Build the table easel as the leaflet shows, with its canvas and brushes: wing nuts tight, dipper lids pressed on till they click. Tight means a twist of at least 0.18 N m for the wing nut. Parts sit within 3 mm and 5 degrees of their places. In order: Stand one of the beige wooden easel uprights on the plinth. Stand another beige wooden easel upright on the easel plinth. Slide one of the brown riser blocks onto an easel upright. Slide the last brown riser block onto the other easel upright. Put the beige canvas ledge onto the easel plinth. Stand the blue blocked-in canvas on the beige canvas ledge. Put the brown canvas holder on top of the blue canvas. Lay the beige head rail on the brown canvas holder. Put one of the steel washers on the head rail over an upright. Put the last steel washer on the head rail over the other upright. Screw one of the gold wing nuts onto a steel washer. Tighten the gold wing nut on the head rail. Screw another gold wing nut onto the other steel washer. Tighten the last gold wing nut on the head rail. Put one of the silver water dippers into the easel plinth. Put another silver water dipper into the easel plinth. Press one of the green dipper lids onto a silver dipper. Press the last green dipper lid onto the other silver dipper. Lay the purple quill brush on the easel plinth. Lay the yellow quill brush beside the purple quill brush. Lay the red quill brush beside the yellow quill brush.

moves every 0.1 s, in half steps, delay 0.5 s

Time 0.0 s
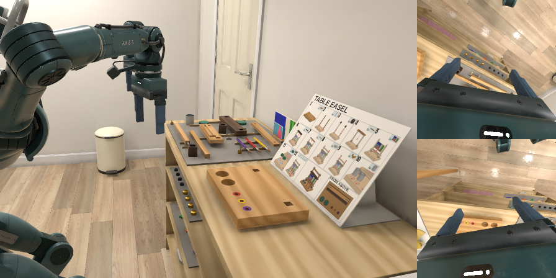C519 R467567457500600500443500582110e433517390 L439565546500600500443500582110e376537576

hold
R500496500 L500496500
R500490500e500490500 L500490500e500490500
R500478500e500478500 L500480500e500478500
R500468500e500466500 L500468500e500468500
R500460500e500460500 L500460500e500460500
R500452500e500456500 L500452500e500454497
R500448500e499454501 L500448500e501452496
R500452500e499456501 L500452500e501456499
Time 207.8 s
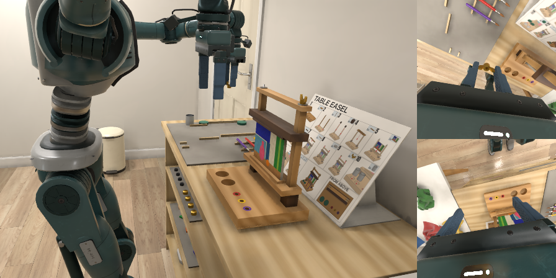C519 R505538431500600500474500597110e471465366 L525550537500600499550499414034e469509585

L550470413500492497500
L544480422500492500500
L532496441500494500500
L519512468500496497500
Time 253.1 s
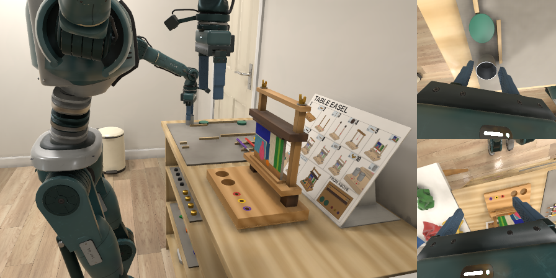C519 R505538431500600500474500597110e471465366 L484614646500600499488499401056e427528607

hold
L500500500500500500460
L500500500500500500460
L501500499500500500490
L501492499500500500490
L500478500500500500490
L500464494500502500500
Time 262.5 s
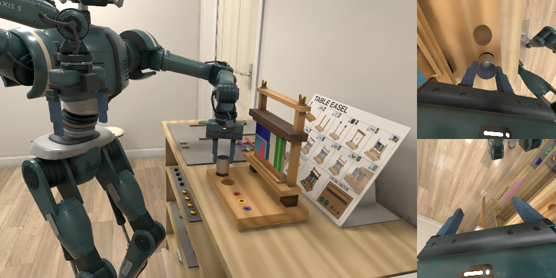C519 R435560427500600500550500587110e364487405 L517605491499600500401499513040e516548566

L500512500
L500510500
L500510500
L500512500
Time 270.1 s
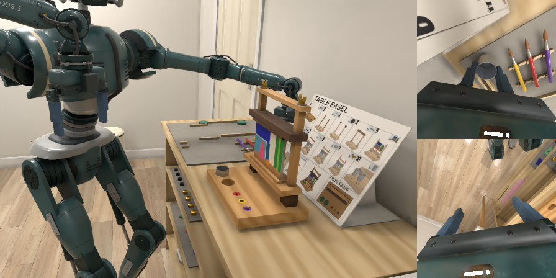C519 R435560427500600500550500587110e365487405 L582607555500600499408500540040e514542586

L401456484500474503500
L400460477499478501500
L400462468500480503500
L403464457500482503500
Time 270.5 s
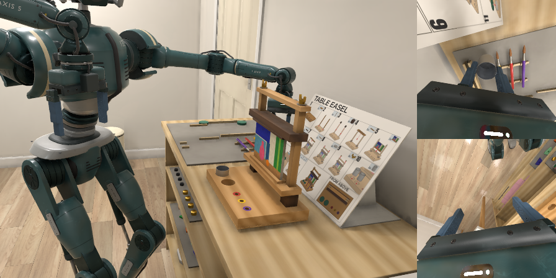C519 R435560427500600500550500587110e365487405 L568596553501600499401501511040e510539599

L409468446500484503500
L416472433501486501500e513492482
L425474422500488500500e525488462
L432480412499492501500e531494448
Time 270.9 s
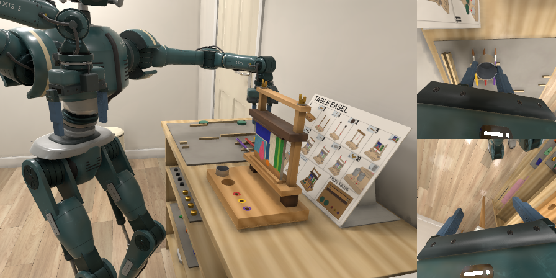C519 R435560427500600500550500587110e365487405 L547587547500600499400500495040e504536609

L441484407499494501500
L451490403499494501500
L458496399500494500500
L470502393500494500500
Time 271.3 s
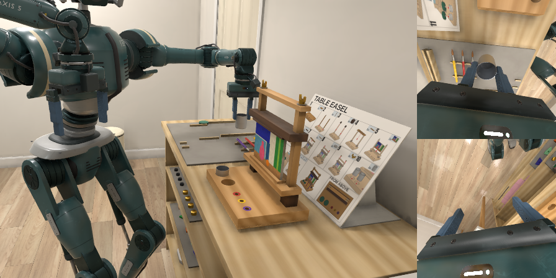C519 R434560427500600500550500587110e365487405 L531581535501600500401501486040e507534606

L480510392500496500500
L494520392499496501500
L508530395
L515544406499496499500
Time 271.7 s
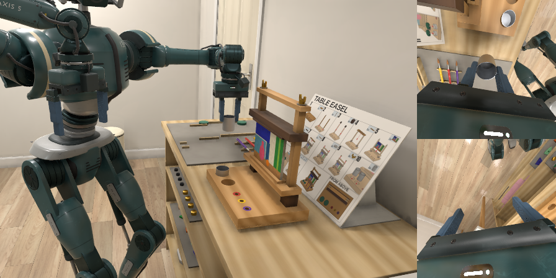C519 R435560427500600500550500587110e364487406 L520579514500600500402500481040e514534589

L516558415499496499500
L514572437499496499500
L511580456499496499500
L506572477
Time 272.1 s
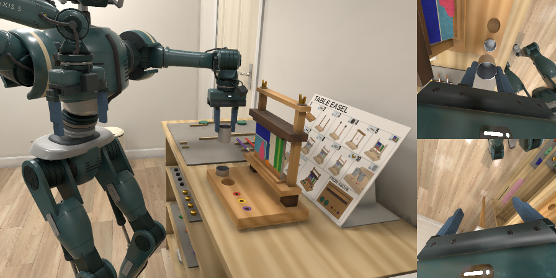C519 R435560427500600500550500587110e364487406 L519584489499600500403499478040e518536566

L504554493
L503530500
hold
hold
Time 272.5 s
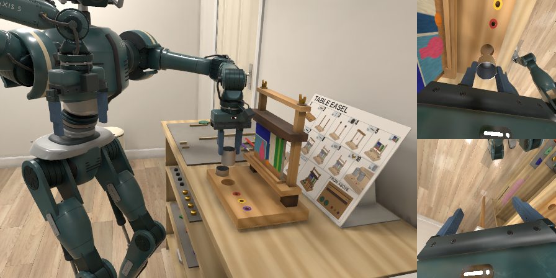C519 R435560427500600500550500587110e364487406 L521599476499600500403499474040e516543552

hold
L500502500
L499506501
L499510501501500499500
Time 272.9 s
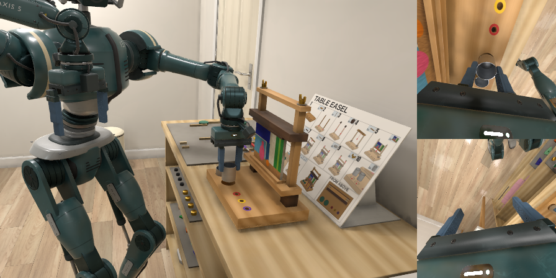C519 R435560427500600500550500587110e364487406 L521605476500600499403499474040e515546551

L501512501
L500512500
L500512500
L500512500
L500512500
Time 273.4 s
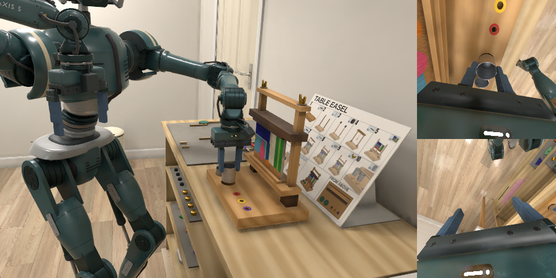C519 R435560427500600500550500587110e364487406 L521606476500600500403500474040e515547551

L500510500
L500510500
L500510500
L500512500
